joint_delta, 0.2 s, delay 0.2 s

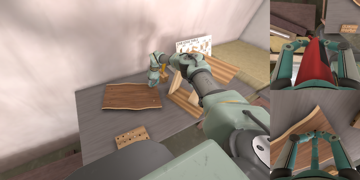R joints 81 36 -111 44 -98 79 -16, 614 -408 925, 0 -1 -100, -100 -1 0, 4, tips 0 -10 146, 8 5 146, -8 5 146. L joints 143 52 -108 108 -102 131 -53, 377 287 1362, 2 1 -100, 51 -86 0, 39, tips 0 24 145, 20 -17 146, -31 -10 146. Torso joints 498. Base. Head -24 47. Camera 100 -32 1533, 62 -28 -73, -41 -91 0

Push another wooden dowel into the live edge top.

R486493504483504492494496t500506497i493496495m507496495 L501499500499500501499485t499468480i462525468m546521468 B500500500 E501500
